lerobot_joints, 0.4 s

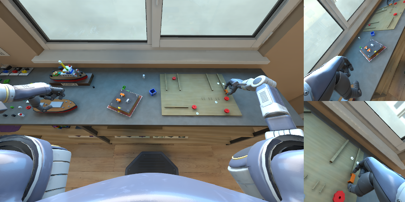R joints 66 62 -71 48 73 -48 -25, 573 -542 32, 2 0 -100, 100 -5 2, 23, tips 15 21 124, 15 73 125, 7 43 74, -10 40 66, -21 39 59. L joints 102 64 -59 106 92 -94 -31, 344 419 232, 0 -1 -100, -88 48 0, 21, tips 17 -22 107, 17 -72 108, 6 -43 74, -10 -40 66, -21 -39 60. Torso joints 564. Base. Head 0 57. Camera 102 0 632, 54 0 -84, 0 -100 0
{"right_j1.pos": 66.3, "right_j2.pos": 61.9, "right_j3.pos": -71.1, "right_j4.pos": 47.8, "right_j5.pos": 72.6, "right_j6.pos": -48.1, "right_j7.pos": -25.1, "right_grip.pos": 23, "right_thumb_x.pos": 14.7, "right_thumb_y.pos": 20.9, "right_thumb_z.pos": 124.2, "right_index_x.pos": 15.1, "right_index_y.pos": 73.4, "right_index_z.pos": 124.9, "right_middle_x.pos": 6.6, "right_middle_y.pos": 43.4, "right_middle_z.pos": 74.2, "right_ring_x.pos": -9.6, "right_ring_y.pos": 40.4, "right_ring_z.pos": 65.7, "right_little_x.pos": -21.4, "right_little_y.pos": 39.5, "right_little_z.pos": 59.3, "left_j1.pos": 102.2, "left_j2.pos": 63.9, "left_j3.pos": -59.0, "left_j4.pos": 106.3, "left_j5.pos": 91.6, "left_j6.pos": -93.7, "left_j7.pos": -30.9, "left_grip.pos": 21, "left_thumb_x.pos": 17.0, "left_thumb_y.pos": -22.2, "left_thumb_z.pos": 106.6, "left_index_x.pos": 16.7, "left_index_y.pos": -72.0, "left_index_z.pos": 107.5, "left_middle_x.pos": 6.1, "left_middle_y.pos": -43.4, "left_middle_z.pos": 74.2, "left_ring_x.pos": -9.7, "left_ring_y.pos": -40.2, "left_ring_z.pos": 66.3, "left_little_x.pos": -21.4, "left_little_y.pos": -39.1, "left_little_z.pos": 59.7, "t1.pos": 564.4, "forward.pos": 0.0, "left.pos": 0.0, "turn_left.pos": 0.0, "pan.pos": 0.0, "tilt.pos": 57.3}

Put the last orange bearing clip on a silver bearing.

{"right_j1.pos": 66.3, "right_j2.pos": 61.9, "right_j3.pos": -71.1, "right_j4.pos": 47.7, "right_j5.pos": 72.6, "right_j6.pos": -48.1, "right_j7.pos": -25.1, "right_grip.pos": 14, "right_thumb_x.pos": 14.8, "right_thumb_y.pos": 28.2, "right_thumb_z.pos": 124.2, "right_index_x.pos": 15.0, "right_index_y.pos": 67.5, "right_index_z.pos": 125.0, "right_middle_x.pos": 6.5, "right_middle_y.pos": 43.4, "right_middle_z.pos": 74.3, "right_ring_x.pos": -9.7, "right_ring_y.pos": 40.4, "right_ring_z.pos": 65.9, "right_little_x.pos": -21.2, "right_little_y.pos": 39.5, "right_little_z.pos": 59.0, "left_j1.pos": 102.2, "left_j2.pos": 63.9, "left_j3.pos": -59.0, "left_j4.pos": 106.3, "left_j5.pos": 91.6, "left_j6.pos": -93.7, "left_j7.pos": -30.9, "left_grip.pos": 22, "left_thumb_x.pos": 17.3, "left_thumb_y.pos": -22.5, "left_thumb_z.pos": 106.7, "left_index_x.pos": 16.7, "left_index_y.pos": -72.1, "left_index_z.pos": 107.6, "left_middle_x.pos": 6.1, "left_middle_y.pos": -43.2, "left_middle_z.pos": 74.7, "left_ring_x.pos": -9.8, "left_ring_y.pos": -40.5, "left_ring_z.pos": 66.7, "left_little_x.pos": -21.1, "left_little_y.pos": -38.4, "left_little_z.pos": 58.9, "t1.pos": 564.3, "forward.pos": 0.1, "left.pos": -0.2, "turn_left.pos": 0.0, "pan.pos": 0.0, "tilt.pos": 57.3}
